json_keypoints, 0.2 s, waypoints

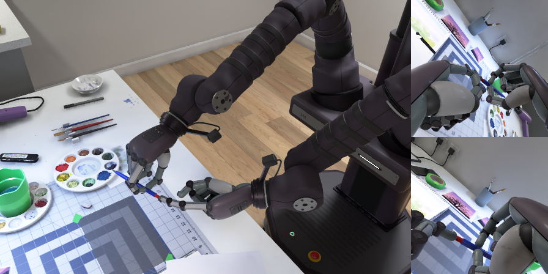R 811 -31 133, 34 7 -94, 92 18 35, 0, tips 15 31 121, 17 49 124, 7 38 65, -9 37 57, -23 35 52. L 715 -3 151, 27 -96 -5, -92 -28 29, 0, tips 35 -89 106, 29 -117 140, 5 -31 67, -9 -29 61, -21 -30 56. Camera 1013 515 762, -43 -64 -64, -83 55 1
{"right": {"points": [770.0, -39.0, 245.8, 802.0, -32.6, 129.9, 820.4, -29.0, 136.9], "thumb": [14.9, 31.2, 121.0], "index": [17.3, 48.9, 123.6], "middle": [7.2, 37.8, 65.1], "ring": [-9.0, 36.8, 57.3], "little": [-23.3, 35.5, 51.6]}, "left": {"points": [682.4, 112.6, 156.9, 706.2, -5.4, 154.2, 724.5, 0.1, 148.3], "thumb": [34.9, -88.6, 105.7], "index": [29.2, -117.3, 140.1], "middle": [5.3, -31.1, 67.5], "ring": [-9.1, -29.3, 61.1], "little": [-21.1, -30.1, 55.9]}}

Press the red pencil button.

{"right": {"points": [775.6, -36.5, 225.0, 807.5, -31.1, 109.0, 826.4, -27.2, 116.2], "thumb": [16.6, 35.1, 119.0], "index": [18.3, 43.7, 120.4], "middle": [7.2, 37.9, 65.0], "ring": [-9.0, 36.9, 57.4], "little": [-23.4, 35.5, 51.5]}, "left": {"points": [672.4, 172.5, 164.3, 694.5, 54.2, 163.1, 712.9, 59.4, 157.2], "thumb": [34.9, -88.5, 105.7], "index": [29.3, -116.9, 140.6], "middle": [5.3, -30.6, 67.8], "ring": [-9.1, -29.4, 61.7], "little": [-21.0, -30.0, 56.7]}}
